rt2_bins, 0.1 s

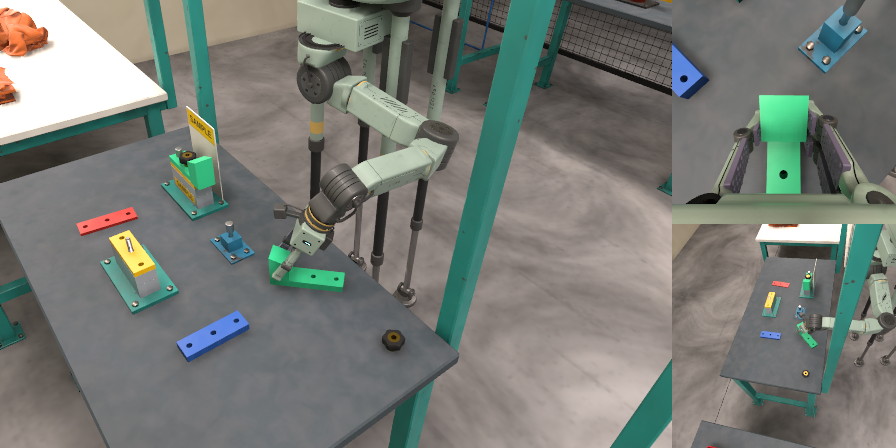R 655 282 842, 29 -41 -87, -82 -57 0, 43. Base. Camera 1211 902 1632, -59 -50 -63, -67 74 3

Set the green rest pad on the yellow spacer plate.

0 129 127 139 128 128 132 190 128 128 128
